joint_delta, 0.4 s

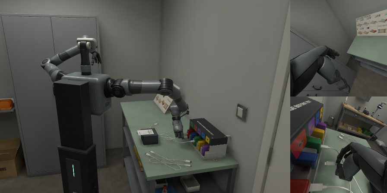R joints 19 99 -60 84 -95 79 -7, 283 -609 914, 10 -21 -97, -99 -16 -7, 0, tips 16 37 108, 24 50 109, 6 45 63, -14 42 57. L joints 77 81 -33 121 86 -97 58, 521 207 1385, 0 0 -100, -100 0 0, 96, tips 17 13 122, 29 -106 123, 6 -107 125, -18 -107 121. Torso joints 767. Base. Camera -1116 -776 1668, 91 29 -30, 31 -95 1

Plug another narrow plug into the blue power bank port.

R530449497430474571500500t504516491i499485489m500500500r500499500
